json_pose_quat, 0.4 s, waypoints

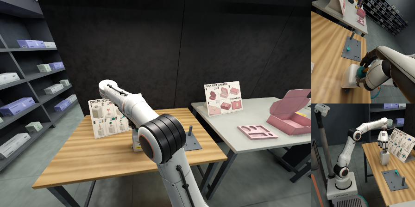R 552 179 920, 1 -1 -100, -35 -94 1, 52, tips 22 30 177, 34 103 178, 9 104 178, -14 57 90, -30 56 81. Base. Camera 32 144 1374, 87 -13 -48, -14 -99 0
{"arm": {"position": [0.552, 0.179, 0.920], "rotation": [0.006, 0.984, -0.179, 0.006], "gripper": 0.052, "thumb": [0.022, 0.030, 0.177], "index": [0.034, 0.103, 0.178], "middle": [0.009, 0.104, 0.178], "ring": [-0.014, 0.057, 0.090], "little": [-0.030, 0.056, 0.081]}, "base": [0.000, 0.000, 0.000]}

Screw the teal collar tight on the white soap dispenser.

{"arm": {"position": [0.551, 0.180, 0.921], "rotation": [0.007, 0.995, 0.099, 0.006], "ring": [-0.014, 0.057, 0.093], "little": [-0.030, 0.056, 0.084]}, "base": [0.000, 0.000, -0.001]}
